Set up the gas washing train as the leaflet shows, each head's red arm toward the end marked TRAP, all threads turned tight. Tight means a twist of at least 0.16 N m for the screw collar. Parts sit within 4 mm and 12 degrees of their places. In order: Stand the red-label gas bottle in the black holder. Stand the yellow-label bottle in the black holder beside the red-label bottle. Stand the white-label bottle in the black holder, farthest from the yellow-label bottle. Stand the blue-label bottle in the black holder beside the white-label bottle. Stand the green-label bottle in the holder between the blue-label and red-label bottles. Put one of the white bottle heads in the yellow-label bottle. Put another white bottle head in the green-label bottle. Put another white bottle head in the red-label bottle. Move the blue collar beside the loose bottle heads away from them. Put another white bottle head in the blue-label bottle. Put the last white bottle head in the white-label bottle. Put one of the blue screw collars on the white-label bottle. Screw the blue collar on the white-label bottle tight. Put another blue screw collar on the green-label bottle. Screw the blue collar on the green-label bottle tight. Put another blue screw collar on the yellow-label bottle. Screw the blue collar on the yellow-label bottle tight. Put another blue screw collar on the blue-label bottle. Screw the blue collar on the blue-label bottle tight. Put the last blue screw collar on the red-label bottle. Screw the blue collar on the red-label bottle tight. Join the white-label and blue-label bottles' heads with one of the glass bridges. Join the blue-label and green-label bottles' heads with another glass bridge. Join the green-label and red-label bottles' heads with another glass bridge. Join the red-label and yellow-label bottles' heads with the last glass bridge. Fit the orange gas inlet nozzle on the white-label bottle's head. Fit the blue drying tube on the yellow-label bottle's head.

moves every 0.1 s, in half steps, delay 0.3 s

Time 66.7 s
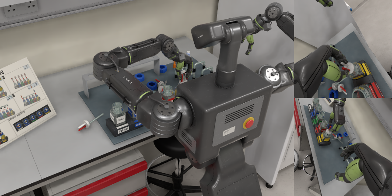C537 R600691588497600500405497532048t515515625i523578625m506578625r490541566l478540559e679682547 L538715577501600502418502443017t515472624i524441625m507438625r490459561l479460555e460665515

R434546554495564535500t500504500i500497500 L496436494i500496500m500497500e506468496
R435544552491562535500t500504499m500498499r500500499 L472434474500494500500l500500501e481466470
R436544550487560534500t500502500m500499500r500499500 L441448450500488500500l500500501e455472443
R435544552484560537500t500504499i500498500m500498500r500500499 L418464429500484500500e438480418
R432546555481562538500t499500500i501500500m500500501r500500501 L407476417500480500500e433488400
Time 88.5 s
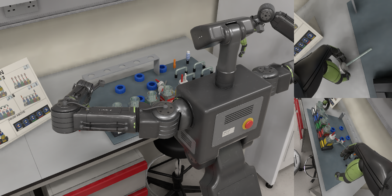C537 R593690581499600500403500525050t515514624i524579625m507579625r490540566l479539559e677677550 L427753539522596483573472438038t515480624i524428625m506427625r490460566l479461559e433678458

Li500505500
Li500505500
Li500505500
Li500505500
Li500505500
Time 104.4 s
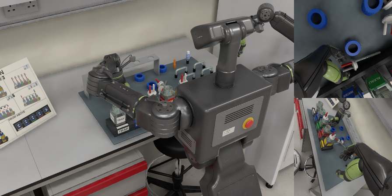C537 R592690581500600499403500524036t515522624i524572625m506573625r490540566l479539560e677677551 L478748569552560439525421443033t515477624i523430625m506430625r490460567l479461559e453681510

Lm500494502
Lt500496500i500504500m500501502
Lm500502501
Li500504500m500503501
Lt500497500i500504500m500503500
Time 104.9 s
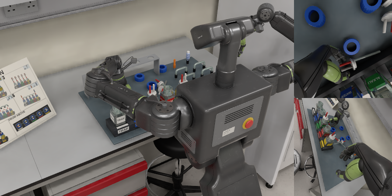C537 R592690581500600499403500524036t515522624i524572625m506573625r490540566l479539560e677677551 L479749568551562440526423442031t515477624i523430625m506433624r490460567l479461559e452680509

Lt500497500i500504500m500503501
Lt500497500i500504500m500503500
Lt500497500i500504500m500504500
Lt500496500i500504500m500504500
Li500505500m500504500
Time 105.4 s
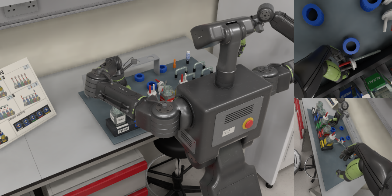C537 R592690581500600499403500524036t515522624i524572625m506573625r490540566l479539560e677677551 L479750567552561440526422443019t515472624i523437625m506440625r490460567l479461559e452681509

Lt500496500i500505500m500504500
Lt500497500i500505500m500504500
Lt500496500i500505500m500504500
Lt499496500m500503500
Lt499500500i500502499m500499500
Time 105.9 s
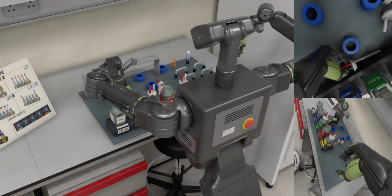C537 R592690581500600500403500524036t515522624i524572625m506573625r490540566l479539560e677677551 L479750567552560439525421444007t516467624i523443626m506446625r490460567l479461559e452681509

Lt500496498i499503498m500501499r500500498l500500499
Lt501495498r500500497l501500497
L497496497t501494498i499504499m500503499r500500497
L489496495t501495499r500500497l501499497
L477496492r500500497
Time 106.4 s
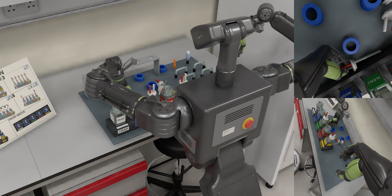C537 R592690581500600499403500524036t515522624i524572625m506573625r490540566l479539560e677677551 L479750567552560439525421444003t515465624i523445625m506448625r490460565l478461559e452681509

L465496489m500501500r500500497l500499498
L455498489r500499498
L451498487
L449498486e494500493
L449498486r499499499l500500499e495498491
